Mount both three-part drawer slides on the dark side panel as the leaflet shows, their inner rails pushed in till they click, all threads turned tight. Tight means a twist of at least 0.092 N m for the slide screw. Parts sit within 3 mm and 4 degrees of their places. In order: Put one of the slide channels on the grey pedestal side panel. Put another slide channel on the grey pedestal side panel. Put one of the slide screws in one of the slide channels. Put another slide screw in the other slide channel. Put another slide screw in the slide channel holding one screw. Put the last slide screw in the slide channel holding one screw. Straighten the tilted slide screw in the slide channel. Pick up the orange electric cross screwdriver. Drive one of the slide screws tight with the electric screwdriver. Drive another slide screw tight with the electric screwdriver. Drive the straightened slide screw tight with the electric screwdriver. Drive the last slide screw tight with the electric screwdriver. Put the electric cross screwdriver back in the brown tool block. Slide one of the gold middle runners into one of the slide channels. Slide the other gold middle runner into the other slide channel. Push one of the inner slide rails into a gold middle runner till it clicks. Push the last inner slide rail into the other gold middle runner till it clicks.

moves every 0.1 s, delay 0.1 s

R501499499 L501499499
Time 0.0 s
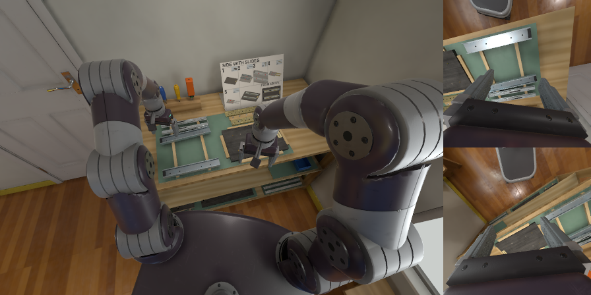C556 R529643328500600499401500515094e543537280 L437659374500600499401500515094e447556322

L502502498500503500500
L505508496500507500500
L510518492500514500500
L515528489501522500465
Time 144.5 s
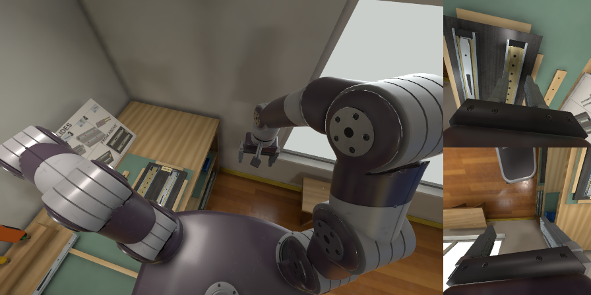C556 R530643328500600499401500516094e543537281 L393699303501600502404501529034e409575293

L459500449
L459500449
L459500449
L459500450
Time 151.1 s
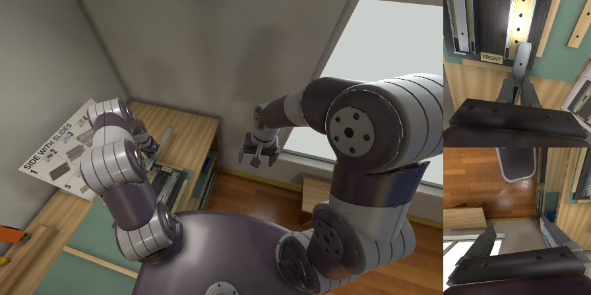C557 R530643328500600499401501516094e543536281 L414699369499600499404499528019e430586328

L516513524
L508519512
L503518504
L501514501
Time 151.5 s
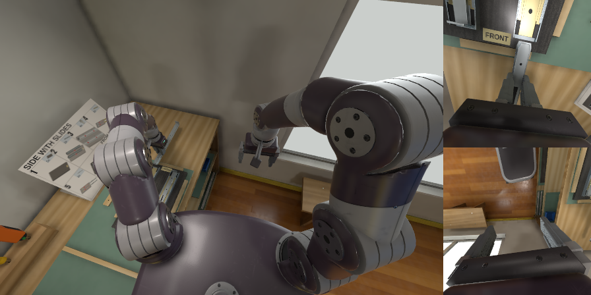C557 R529643328500600499401501516094e543536280 L419706378499600499404500528019e434594334

L501507499
L501501499
hold
hold
hold
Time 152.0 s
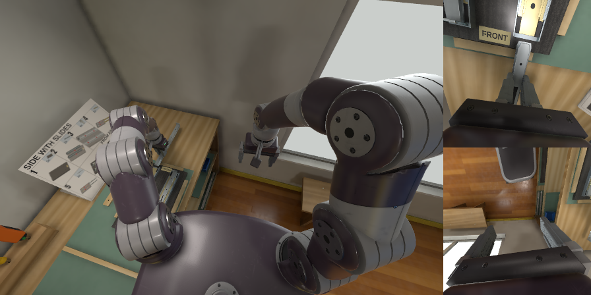C557 R530643328500600499401501516094e543536281 L420709378499600500404500528019e434598335

hold
hold
L500498498
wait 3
L500499498501500499500
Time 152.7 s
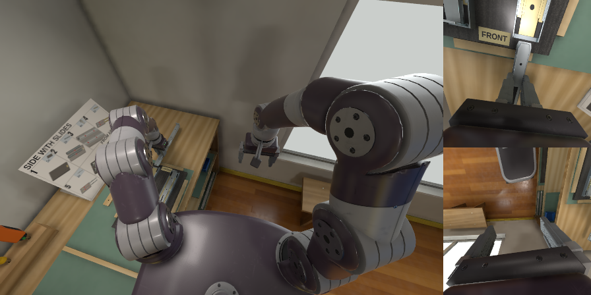C557 R530643328500600499401501516094e543536281 L419709378499600500404500528019e434598335

L500499497
L500499496501500500500
L500499496
L499499495501500500500
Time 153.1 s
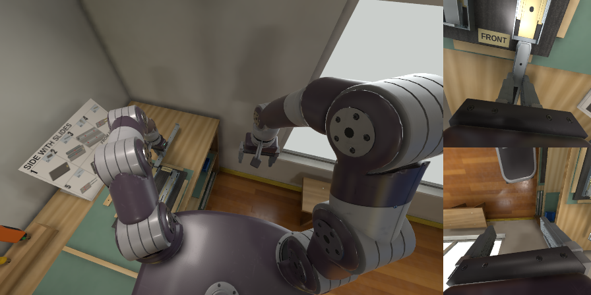C557 R530643328500600499401501516094e543536281 L419709377500600501404500528019e433597335

L499500494
L499500493
L499500493
L499500493
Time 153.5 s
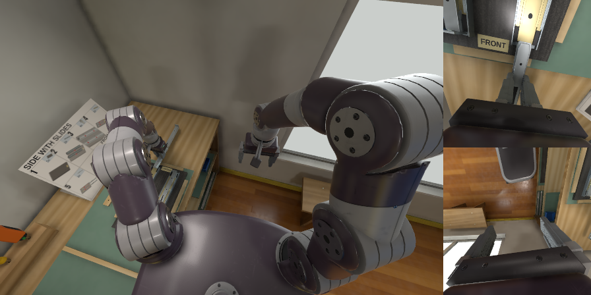C557 R530643328500600499401501516094e543536281 L418710374500600501404500528019e433597334

L499501492
L498500491
L498499490
L498499489
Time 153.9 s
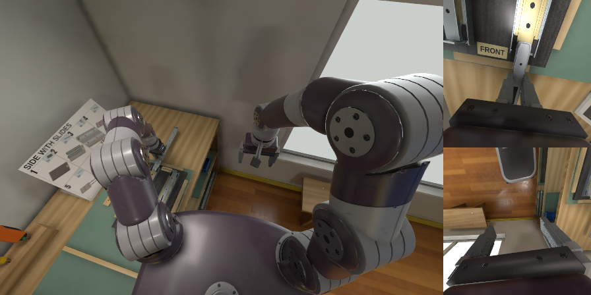C557 R529643328500600499401501516094e543536281 L417710371500600501404500528019e432596333

L498499488500500500500
L497500488
L497500488
L498499489500500500500
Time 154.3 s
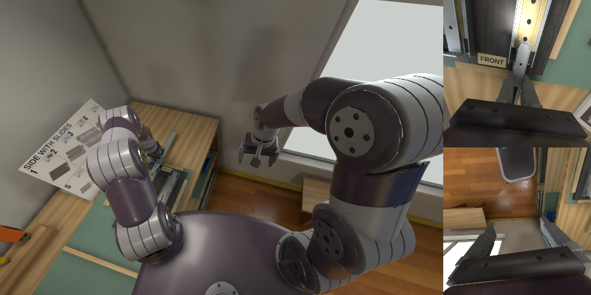C556 R529643328500600499401501516094e543536281 L416710367500600501404500528019e430594331

L498499490499500500500
L499499494
hold
L501499499
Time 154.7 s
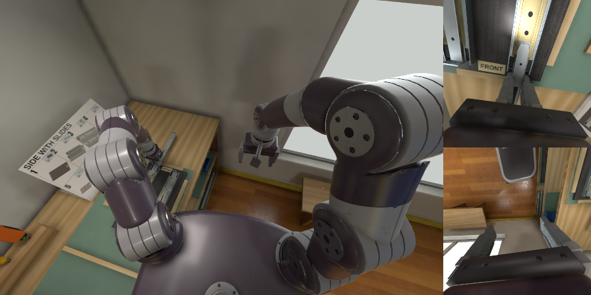C556 R530643328500600499401501516094e543536281 L415710364500600500404500528019e430593330

hold
L501499499501500500515
hold
hold
hold
